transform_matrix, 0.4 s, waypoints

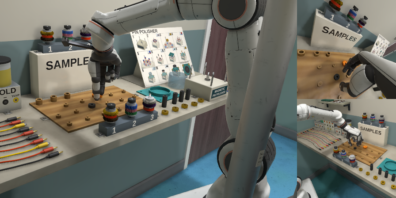R 624 179 67, -1 -1 -100, 90 -44 0, 36, tips 21 38 177, 34 95 178, 9 95 178, -14 57 93, -30 56 84. Base. Camera -360 558 463, 80 -49 -36, -49 -87 10
matrix: 0.440 0.898 -0.007 0.624 0.898 -0.440 -0.006 0.179 -0.009 -0.004 -1.000 0.067; gripper: 0.036; thumb: 0.021 0.038 0.177; index: 0.034 0.095 0.178; middle: 0.009 0.095 0.178; ring: -0.014 0.057 0.093; little: -0.030 0.056 0.084
base: 0.000 0.000 0.000

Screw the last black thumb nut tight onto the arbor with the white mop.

matrix: 0.473 0.881 0.000 0.639 0.881 -0.473 -0.001 0.198 0.000 0.000 -1.000 0.053; little: -0.030 0.055 0.084
